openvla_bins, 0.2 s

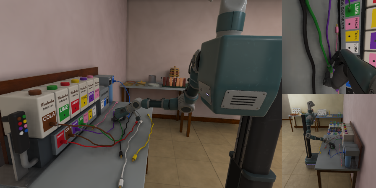R -171 200 1149, -29 60 75, -92 6 -40, 13, tips 17 27 107, 17 67 108, 7 44 74, -10 40 66, -21 39 59. Base. Camera 1290, 3 -97 -23

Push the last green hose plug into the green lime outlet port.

128 129 128 128 128 128 22 128 128 128 129 126 128 128 128 128 128 128 128 128 128 128 128 128 128
